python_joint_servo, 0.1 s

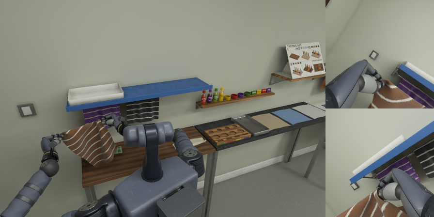R joints 74 32 -65 120 1 -68 140, 598 -1 1238, 61 78 -14, 77 -56 30, 0, tips 14 41 126, 16 53 126, 6 45 63, -10 43 56, -22 42 51. L joints 60 68 -49 126 12 -41 140, 590 212 1230, 65 -74 -15, -74 -60 -30, 0, tips 14 -40 125, 17 -51 126, 6 -45 63, -11 -43 56, -22 -42 51. Torso joints 683. Base. Camera -413 286 1816, 72 -52 -45, -59 -81 -1
right.servo_j([1.295, 0.562, -1.135, 2.097, 0.009, -1.183, 2.445])
right.gripper.move(0.000)
right.move_thumb(0.014, 0.041, 0.126)
right.move_index(0.016, 0.053, 0.126)
right.move_middle(0.006, 0.045, 0.063)
right.move_ring(-0.010, 0.043, 0.056)
right.move_little(-0.022, 0.042, 0.051)
left.servo_j([1.043, 1.194, -0.854, 2.200, 0.211, -0.721, 2.443])
left.gripper.move(0.000)
left.move_thumb(0.014, -0.040, 0.125)
left.move_index(0.017, -0.051, 0.126)
left.move_middle(0.006, -0.045, 0.063)
left.move_ring(-0.011, -0.043, 0.056)
left.move_little(-0.022, -0.042, 0.051)
torso.move(0.683)
base.move(0.000, 0.000, 0.000)

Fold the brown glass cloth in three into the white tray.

right.servo_j([1.295, 0.560, -1.136, 2.097, 0.008, -1.186, 2.444])
right.move_thumb(0.016, 0.052, 0.122)
right.move_index(0.018, 0.042, 0.122)
right.move_middle(0.007, 0.045, 0.063)
right.move_little(-0.021, 0.041, 0.051)
left.servo_j([1.042, 1.197, -0.853, 2.201, 0.211, -0.719, 2.445])
left.move_thumb(0.016, -0.051, 0.122)
left.move_index(0.018, -0.041, 0.122)
left.move_little(-0.021, -0.042, 0.051)
base.move(-0.006, 0.000, -0.091)
